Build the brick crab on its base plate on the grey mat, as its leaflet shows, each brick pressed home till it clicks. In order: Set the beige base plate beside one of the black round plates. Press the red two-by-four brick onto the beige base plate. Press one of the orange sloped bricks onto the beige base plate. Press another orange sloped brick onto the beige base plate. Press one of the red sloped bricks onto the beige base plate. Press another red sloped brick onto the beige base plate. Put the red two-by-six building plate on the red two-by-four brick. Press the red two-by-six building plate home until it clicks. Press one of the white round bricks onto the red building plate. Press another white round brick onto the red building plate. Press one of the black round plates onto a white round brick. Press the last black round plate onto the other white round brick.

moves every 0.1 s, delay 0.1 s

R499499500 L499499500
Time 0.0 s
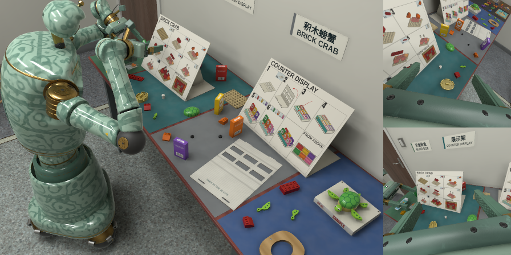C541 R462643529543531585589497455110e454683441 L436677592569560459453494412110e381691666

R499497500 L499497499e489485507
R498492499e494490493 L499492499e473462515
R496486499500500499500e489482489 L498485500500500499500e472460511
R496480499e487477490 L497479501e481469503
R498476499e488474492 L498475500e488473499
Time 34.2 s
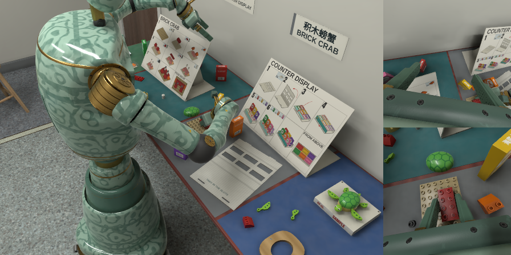C541 R517735526466576555585499553049e509680429 L521660584570571508512500401108e430640627

hold
R499499500
R499492499
R500484499499500500500
R506481502495497497500
R514481504489493493500
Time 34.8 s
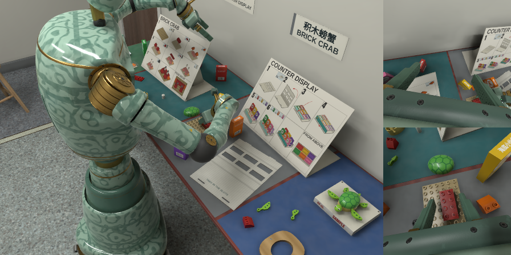C541 R517730525467577554585500553049e510679428 L521660584570571508512500401108e430640627

R523487508485490490500
R529494510484489488500
R530497510485490488500
R528498509486492489500
R523499507490493490500
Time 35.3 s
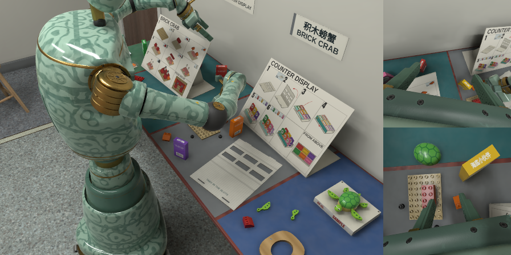C541 R529726530475593528575500566049e519663447 L521660584570571508512500401108e430640627

R516499505493495493500
R508500502496498496500
hold
R500500499
hold
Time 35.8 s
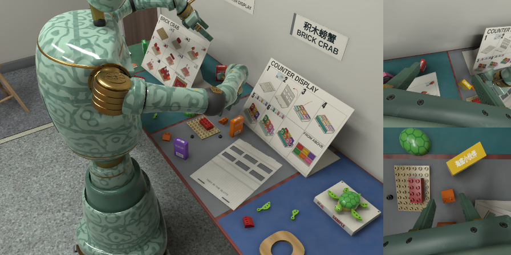C541 R537726532484597515570500572049e518657458 L521660584570571508512500401108e430640627

R500500500
R499507500500499500500
R499516500
R499521500
R499522500
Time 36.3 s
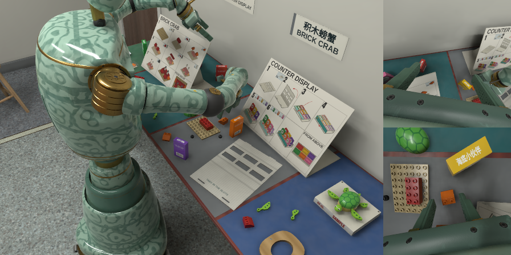C541 R537730532483597515569500572049e517659459 L521660584570571508512500401108e430640627

R500517500501499499500
R500511500
R500506500
hold
hold
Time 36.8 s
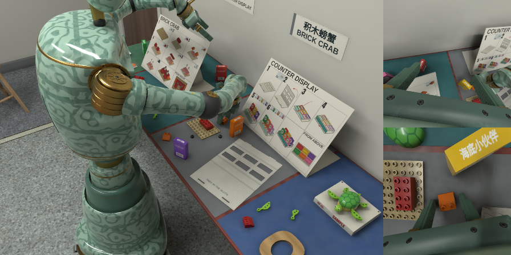C541 R537738532484597516568499573049e515663461 L521660584570571508512500401108e430640627

hold
R500499499500500500460
R500499499500500500460
R499499500500500500462
hold
hold
